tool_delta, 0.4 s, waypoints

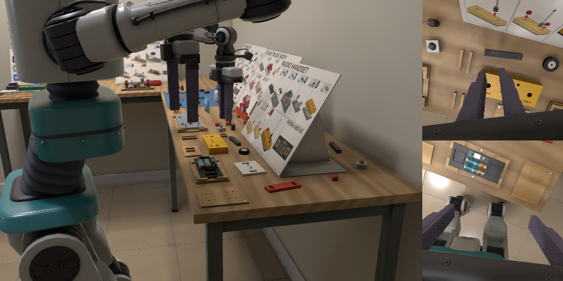R -71 209 905, 0 100 0, 38 0 -93, 128. L 44 310 1255, 0 100 0, 53 0 -85, 22. Base. Camera 401, -1 30 95, 100 2 0

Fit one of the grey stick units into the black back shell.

R499501499500500500500 L499502500500500501500 B531501535
